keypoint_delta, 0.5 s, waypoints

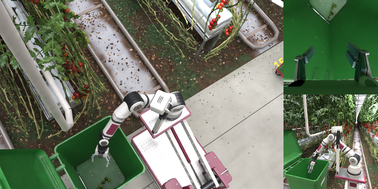R -97 2006 296, -10 88 -46, 97 -1 -23, 93. Camera 2789, 9 92 37, 100 -10 0

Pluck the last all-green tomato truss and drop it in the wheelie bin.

R530358611496494492495495490
